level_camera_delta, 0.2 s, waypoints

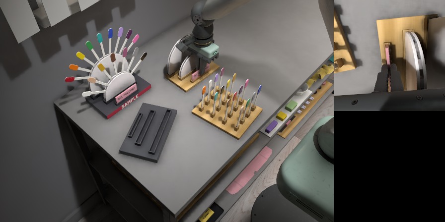R 88 751 834, 0 100 0, -68 0 74, 4. Camera 793, -3 76 65, 100 4 0

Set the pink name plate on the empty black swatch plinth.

R500500500500500500496
